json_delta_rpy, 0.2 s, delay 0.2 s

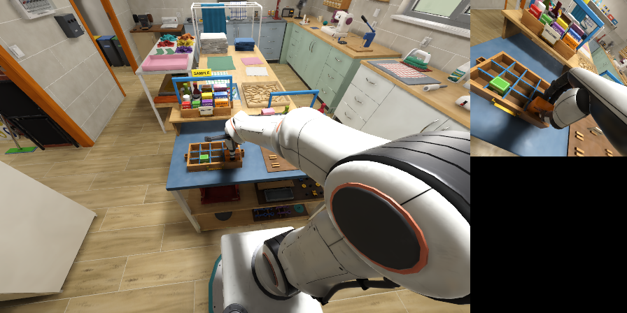R 541 105 111, 1 0 -100, 100 -1 1, 22, tips 22 43 177, 35 87 179, 9 87 178, -15 61 80, -31 59 72. Base. Camera 18 148 686, 64 -7 -76, -11 -99 0

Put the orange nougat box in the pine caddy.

{"arm": {"position": {"x": -0.3, "y": 0.8, "z": -6.2}, "grip": 0.06}}
